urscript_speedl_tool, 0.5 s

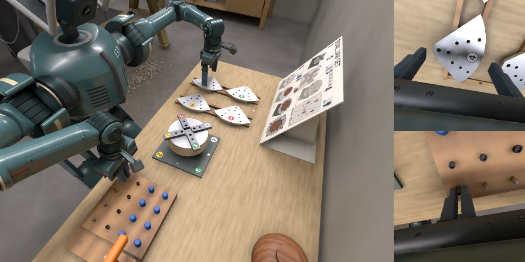R -185 576 331, 0 100 0, -41 0 -91, 7. L 83 560 832, 0 100 0, -40 1 -92, 110. Base. Camera 617, 4 75 67, 100 -5 0

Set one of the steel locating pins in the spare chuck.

speedl(in_tool([0.005, -0.009, -0.048, 0.00, 0.00, 0.00]), a=5) # right
rq_move(255) # right
speedl(in_tool([0.000, 0.000, 0.000, 0.00, 0.00, 0.00]), a=5) # left
rq_move(0) # left
set_base([0.000, 0.000, 0.000])
